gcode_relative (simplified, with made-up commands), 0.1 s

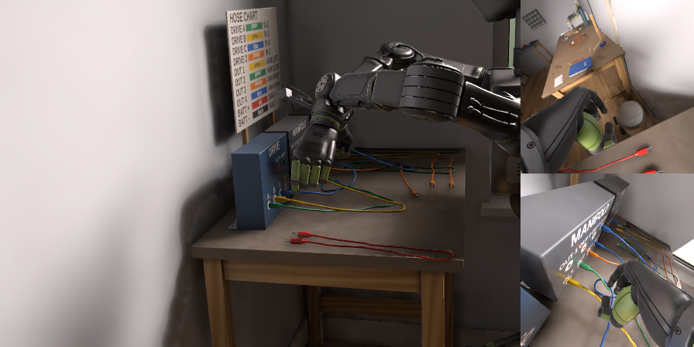R 511 -56 78, 22 5 -97, 1 -100 -5, 9, tips 17 30 106, 18 64 108, 6 43 74, -10 40 66, -21 39 59. L 469 366 138, 24 0 -97, 0 -100 0, 9, tips 17 -30 107, 18 -64 108, 6 -43 74, -10 -40 66, -21 -40 60. Base. Camera 136 1535 504, 32 -91 -26, -95 -31 -7

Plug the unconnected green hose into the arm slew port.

T1 G91 G1 X-1.0 Y-3.5 Z7.0 A0.0 B0.0 C0.0 S12.8
T1 M100 (thumb) -0.2 -2.2 -0.4
T1 M100 (index) 0.0 1.6 -0.5
T2 G91 G1 X0.0 Y0.0 Z0.0 A0.0 B0.0 C0.0 S9.0
